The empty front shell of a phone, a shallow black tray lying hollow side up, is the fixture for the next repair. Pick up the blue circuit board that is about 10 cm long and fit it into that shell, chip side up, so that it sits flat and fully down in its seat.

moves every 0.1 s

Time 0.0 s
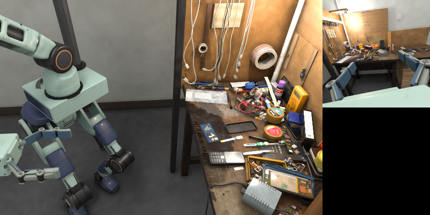C541 R441627353599507514515485402138e371552396

R500500500500500500491
R505501503501502501500
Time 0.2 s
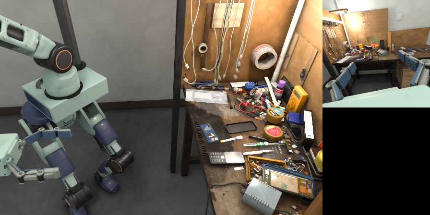C541 R441628353599507514515485402137e371552396

R514503507503504502482
R527504513505507505500
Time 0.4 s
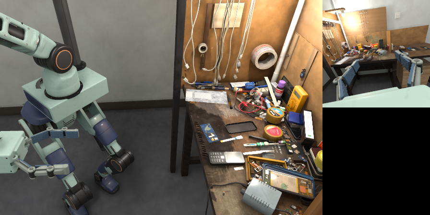C541 R444628355599508511512487402122e373551397

R537506516506510508489
R543508519507511510500
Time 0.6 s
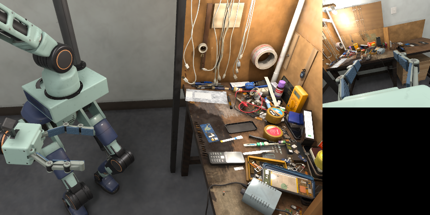C541 R455630359599515503504494400111e378545401

R543509518508511511487
R543509517508511512500
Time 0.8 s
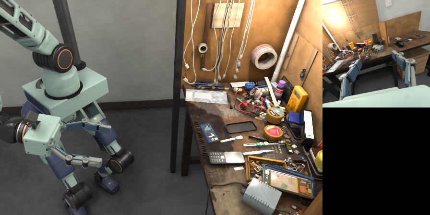C541 R464632363597523496495500400102e384540407

R544509517507511513487
R542509517507511513500
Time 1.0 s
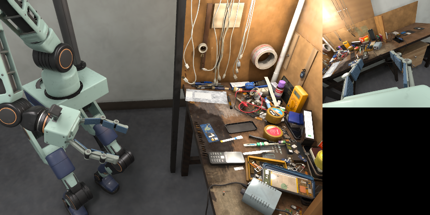C541 R474634367594533489487504401093e391535413

R541510518507511513487
R540510518506512513500
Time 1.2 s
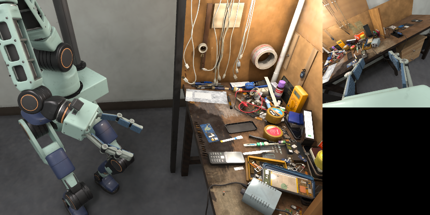C541 R483637371589543483478508403083e398531420

R541509520506513513487
R540509521506513512500
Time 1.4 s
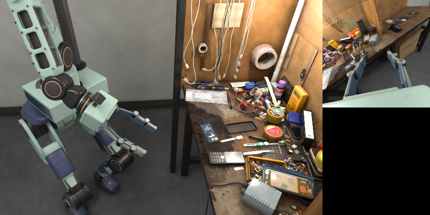C541 R491639376582553477467509406074e404528428

R539509522505513511488
R530507519504510509500
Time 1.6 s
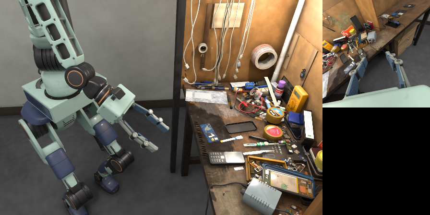C541 R499641381575560472458510410066e408527433

R517503512502505505500
R508500505501503502500
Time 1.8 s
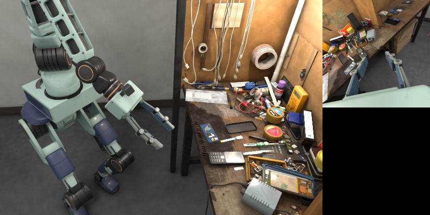C541 R502642382572563470455510411066e410527435

R506501504501502501500
R506501504501501501500
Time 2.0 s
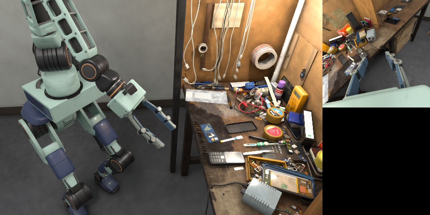C541 R503642383571564470453510412066e411527436

R506501503501502501500
R505502504
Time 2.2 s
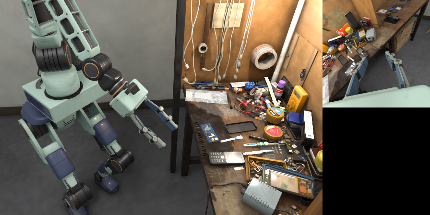C541 R504642384570564469452510413066e411527436

R506502505500502501500
R505501503501502501500
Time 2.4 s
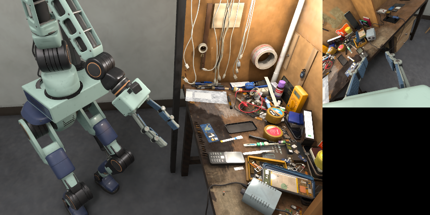C541 R505643385569565468451510413066e412527436

R505501504501502501500
R505502504501502502500
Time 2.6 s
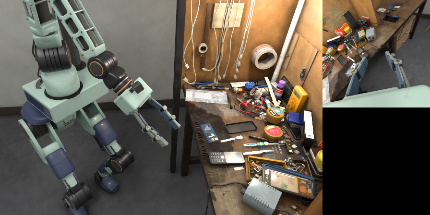C541 R506643386568566467449510414066e413527436

R506503505501502502500
R505503504501502502500
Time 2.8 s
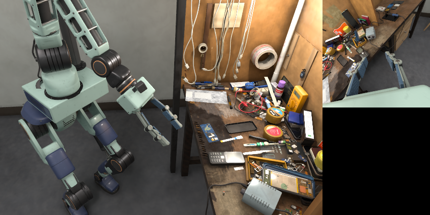C541 R508644387566567467448510415066e414527437

R505502504
R506500504500502501500e512500514
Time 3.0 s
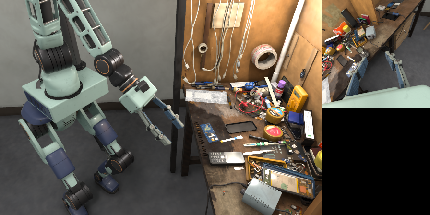C541 R509644388565568467447510416066e416527439

R505501505501503501500e514500516
R506501507501503501500e514500517
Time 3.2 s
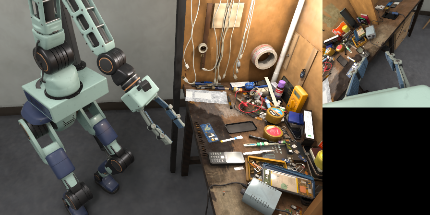C541 R509644388564569466446510417066e419527442

R506501505501503501500e512501516
R506501505501502501500e511502515
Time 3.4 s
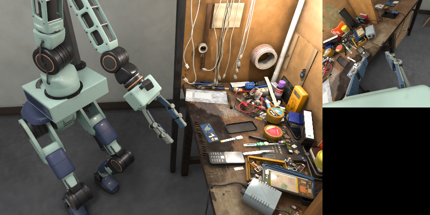C541 R511645390563570465443510418066e422527445

R506502505501502502500e511502514
R505502505500502502500e511502513
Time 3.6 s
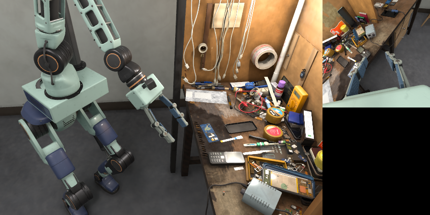C541 R512645391561571465442510419066e424527448

R505501504500502501500e510502513
R505501504500503501500e509502512
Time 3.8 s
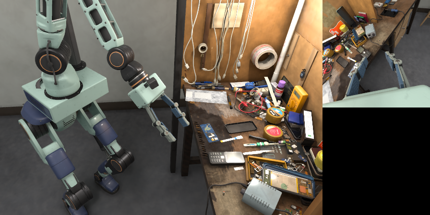C541 R513645392560571464441509420066e426528451

R506502505e508503511
R506502505501502501500e508503511
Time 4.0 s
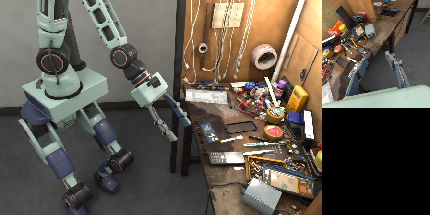C541 R514646393559572463439509421066e428528453

R505502505501502501500
R505501505501502501500
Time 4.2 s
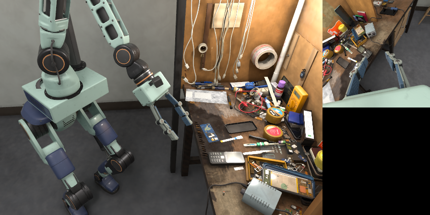C541 R515646394558572463438509422066e429529456

R505502504501503501500
R508503507501504502500
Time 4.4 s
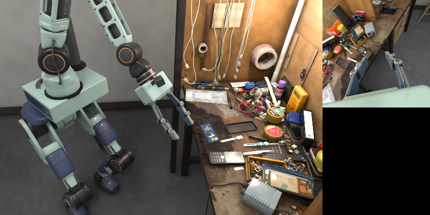C541 R516646395557573462436509423066e431529457

R517507518502507503500
R526509528502511504500
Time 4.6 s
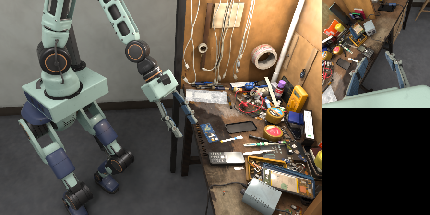C541 R520648398553575460432509427066e435531463

R530512535502515505500
R531514539502517505500
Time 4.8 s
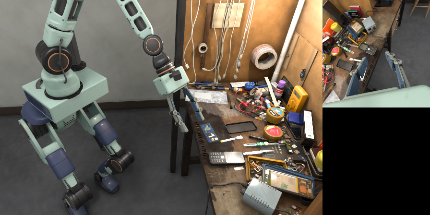C541 R526650406545577456424507435066e442536473

R531516541502517504500
R530517543501517503500e527525523
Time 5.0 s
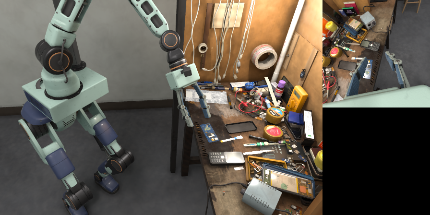C541 R533654415536579451416505446066e448542481

R527519542500517503500e528526516
R525522540499517502500e530529513
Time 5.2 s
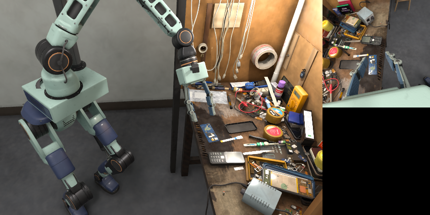C541 R540659426526580446408502460066e454548485

R522526536499515501500e530531509
R518528527498512501500e528531504
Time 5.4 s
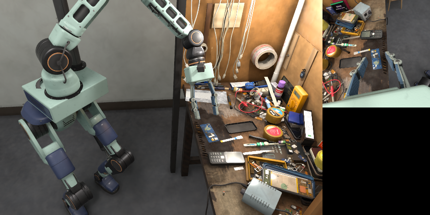C541 R545665434518579442404501471066e461555487

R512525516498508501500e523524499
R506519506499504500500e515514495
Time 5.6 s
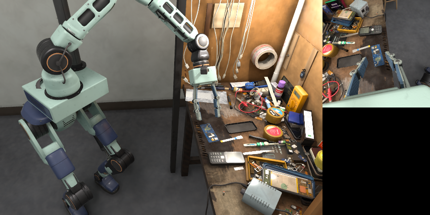C541 R547670436515578440403499476066e467561487

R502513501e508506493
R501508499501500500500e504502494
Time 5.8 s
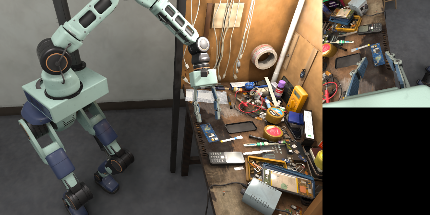C541 R547672436514578439403500477066e469563486

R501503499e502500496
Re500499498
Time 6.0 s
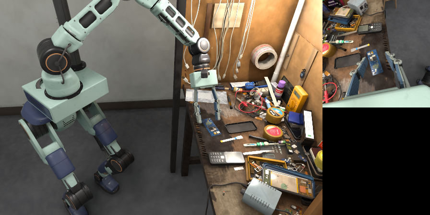C541 R548673436514579440403500477066e469563485

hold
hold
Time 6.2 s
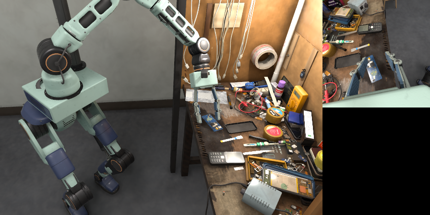C541 R548673436514579440403500477066e469563485

hold
hold
hold
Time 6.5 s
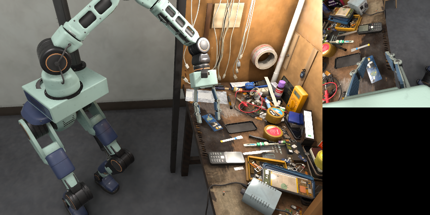C541 R548673436514579440403500476066e469563485

R502501508504496501500e499493490
R503502516508492502500e499487479
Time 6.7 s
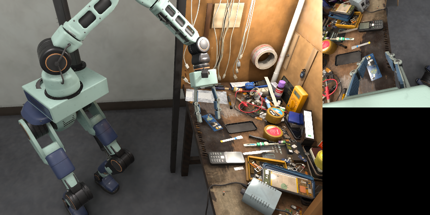C541 R548673438515580442403500474066e469562483

R504502518510490503500e499485472
R505503519511489504500e500488469
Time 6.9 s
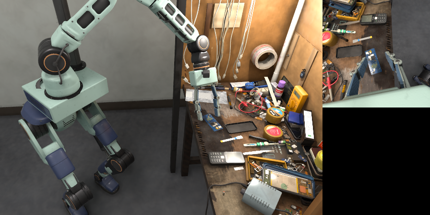C541 R549674443518586452406500465066e469558477

R505503517509491503500e501492475
R504503514506494502500e502496483
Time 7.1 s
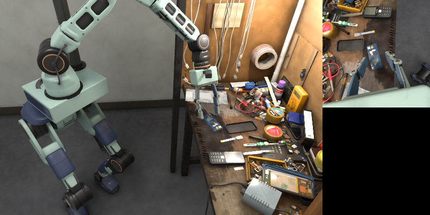C541 R550674446519589458409500459066e469557472

R502502510e502499490
R501502505e501501495
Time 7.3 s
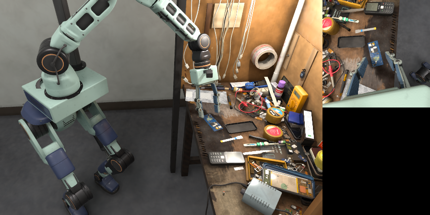C541 R550675448519589459409500458066e469556470

hold
hold
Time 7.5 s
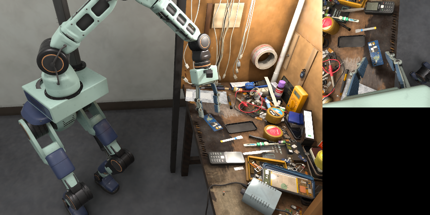C541 R550675449519589459409500458066e470557469

hold
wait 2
R501506501501500500500
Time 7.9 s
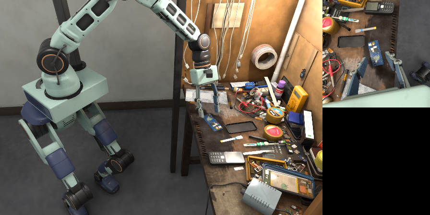C541 R550675449519589459409500458066e469557469

R501511501e506505496
R501512500e506505495
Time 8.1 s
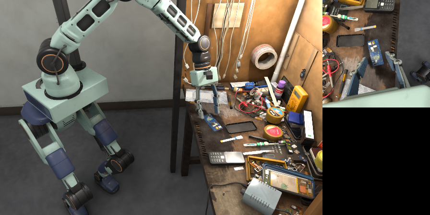C541 R550678449518590460409500458066e471558468

R501510500500499500492e504504496
R500508501e503503498
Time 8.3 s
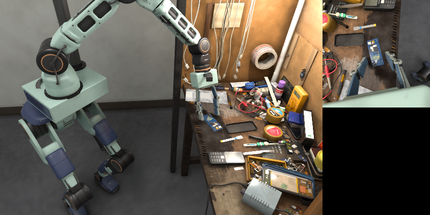C541 R551679449519590460409500458066e472559468

R500505500
hold
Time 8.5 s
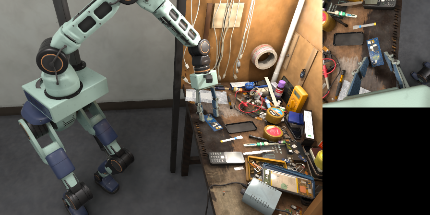C541 R551681449519590460410500457058e472559467

hold
R500501500500500499474
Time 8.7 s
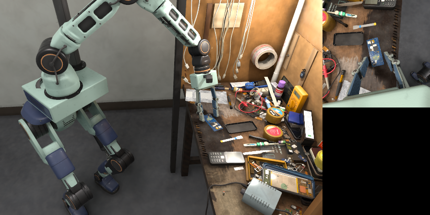C541 R551681449519590460410500457058e472559467

hold
hold
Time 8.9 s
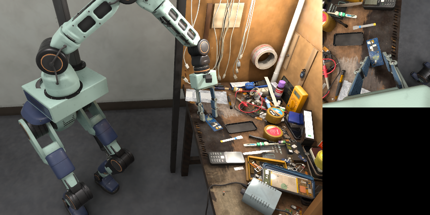C541 R550681449519590460410500457048e472559468

R501502500501500500500
hold
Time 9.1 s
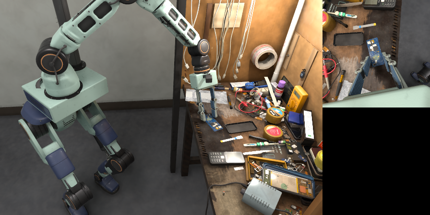C541 R551681449519590460410500457043e472559467

hold
hold
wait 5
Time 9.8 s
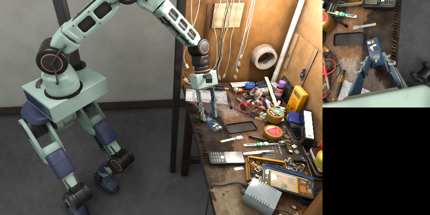C541 R551681449519590460409500457043e472559467

R503493499
R506486497500499500500
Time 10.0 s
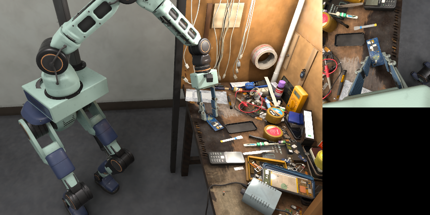C541 R551680449519590460410500457043e472559467

R507482494500493500500
R508484493500486501500
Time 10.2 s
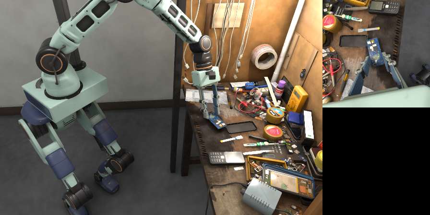C541 R553675447522590462413500451043e471557465

R509487494501483501500
R509491494501483501500
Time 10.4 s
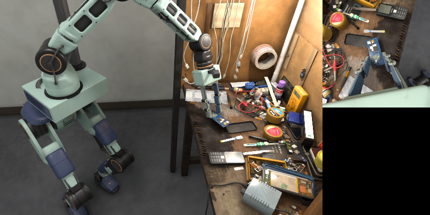C541 R555672446526590466420500440043e469555461

R509493494500483501500
R509494493500483501500
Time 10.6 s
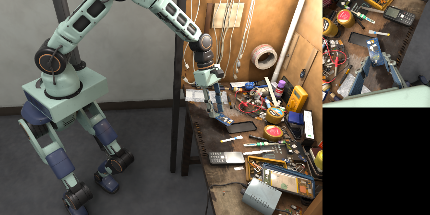C541 R557671445529591469429499430043e468553457

R509495493500483501500
R509496493501483501500
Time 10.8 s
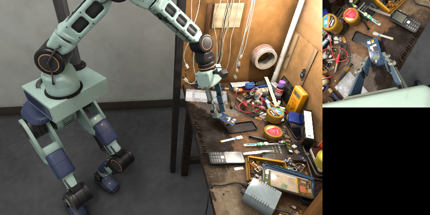C541 R559670443532591474439498421043e468553453

R509497494501483501500
R509498494501483501500
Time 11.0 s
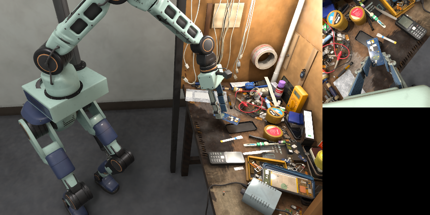C541 R561669442534592479450499413043e467552448

R508499494501483501500
R509499493501483501500
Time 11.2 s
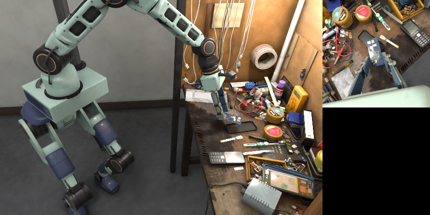C541 R563669440536592484462499408043e467553443

R509499493500483501500
R509500493500483501500
